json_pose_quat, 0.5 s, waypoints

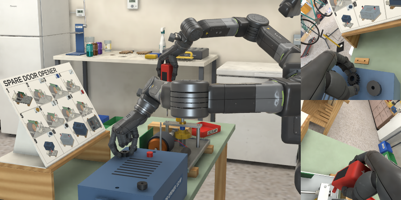R 549 -234 322, -1 2 -100, 94 -34 -2, 36, tips 15 20 124, 24 71 125, 6 71 125, -10 42 56, -22 42 51. L 545 230 158, 0 0 -100, -76 -64 0, 27, tips 15 -24 124, 25 -66 126, 6 -67 125, -10 -42 56, -22 -41 51. Base. Camera 12 1463 630, 33 -92 -22, -94 -34 0
{"right": {"position": [0.549, -0.234, 0.322], "rotation": [0.010, -0.819, -0.573, 0.000], "gripper": 0.036, "thumb": [0.015, 0.020, 0.124], "index": [0.024, 0.071, 0.125], "middle": [0.006, 0.071, 0.125], "ring": [-0.010, 0.042, 0.056], "little": [-0.022, 0.042, 0.051]}, "left": {"position": [0.545, 0.230, 0.158], "rotation": [0.000, 0.907, -0.422, -0.001], "gripper": 0.027, "thumb": [0.015, -0.024, 0.124], "index": [0.025, -0.066, 0.126], "middle": [0.006, -0.067, 0.125], "ring": [-0.010, -0.042, 0.056], "little": [-0.022, -0.041, 0.051]}, "base": [0.000, 0.000, 0.000]}

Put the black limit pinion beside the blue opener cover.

{"right": {"position": [0.549, -0.233, 0.323], "rotation": [0.016, -0.816, -0.578, -0.001], "gripper": 0.021, "thumb": [0.019, 0.055, 0.113], "index": [0.022, 0.054, 0.120], "middle": [0.005, 0.054, 0.119], "ring": [-0.010, 0.042, 0.057], "little": [-0.021, 0.042, 0.051]}, "left": {"position": [0.546, 0.229, 0.158], "gripper": 0.047, "thumb": [0.015, -0.017, 0.124], "index": [0.024, -0.081, 0.125], "middle": [0.006, -0.077, 0.125], "ring": [-0.010, -0.041, 0.060], "little": [-0.021, -0.039, 0.056]}}
